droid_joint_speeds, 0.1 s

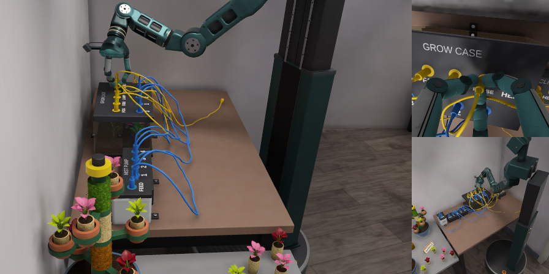R joints 36 38 75 50 -101 116, 544 -204 962, 6 15 -99, -70 -70 -15, 8, tips 0 -11 150, 10 6 150, -12 7 151. Torso joints 722. Base. Camera 1002 1231 1529, -45 -77 -45, -88 47 8

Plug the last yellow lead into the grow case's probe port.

[0.01, 0.08, -0.11, -0.01, -0.14, 0.12, 0.97, 0.000, 0.000, 0.000, 0.000, 0.000, 0.000, 0.000, 0.000, 0.000, 0.000, 0.000, 0.000, 0.00]
